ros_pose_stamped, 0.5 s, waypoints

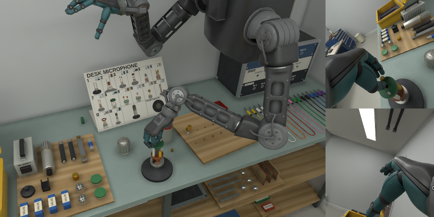R 582 -62 629, 76 30 -57, 61 -7 79, 96, tips 15 -12 123, 21 106 124, 4 106 125, -13 107 122. L 413 124 186, 0 -1 -100, -97 -23 1, 17, tips 15 -31 124, 24 -63 126, 6 -63 125, -10 -40 66. Base. Camera 734 885 1009, -33 -71 -62, -91 41 2
right_pose: {position: {x: 0.5825, y: -0.0624, z: 0.6292}, orientation: {x: 0.600, y: 0.652, z: 0.418, w: 0.201}}
right_gripper: {position: 0.0960}
right_thumb: {thumb_x: 0.0150, thumb_y: -0.0121, thumb_z: 0.1231}
right_index: {index_x: 0.0211, index_y: 0.1057, index_z: 0.1242}
right_middle: {middle_x: 0.0040, middle_y: 0.1063, middle_z: 0.1253}
right_ring: {ring_x: -0.0125, ring_y: 0.1067, ring_z: 0.1216}
left_pose: {position: {x: 0.4126, y: 0.1240, z: 0.1856}, orientation: {x: 0.786, y: -0.619, z: 0.004, w: 0.006}}
left_gripper: {position: 0.0169}
left_thumb: {thumb_x: 0.0148, thumb_y: -0.0310, thumb_z: 0.1242}
left_index: {index_x: 0.0238, index_y: -0.0628, index_z: 0.1256}
left_middle: {middle_x: 0.0062, middle_y: -0.0630, middle_z: 0.1255}
left_ring: {ring_x: -0.0101, ring_y: -0.0403, ring_z: 0.0658}
base: {forward: 0.0000, left: 0.0000, turn_left: 0.000}

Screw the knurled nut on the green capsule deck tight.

right_pose: {position: {x: 0.5826, y: -0.0623, z: 0.6293}, orientation: {x: 0.599, y: 0.652, z: 0.418, w: 0.201}}
right_thumb: {thumb_x: 0.0149, thumb_y: -0.0120, thumb_z: 0.1231}
left_pose: {position: {x: 0.4122, y: 0.1223, z: 0.1838}, orientation: {x: 0.905, y: -0.424, z: 0.003, w: 0.000}}
left_gripper: {position: 0.0172}
left_thumb: {thumb_x: 0.0149, thumb_y: -0.0313, thumb_z: 0.1249}
left_index: {index_x: 0.0237, index_y: -0.0635, index_z: 0.1256}
left_middle: {middle_x: 0.0062, middle_y: -0.0629, middle_z: 0.1255}
left_ring: {ring_x: -0.0101, ring_y: -0.0403, ring_z: 0.0659}
base: {forward: -0.0001, left: 0.0000, turn_left: 0.000}
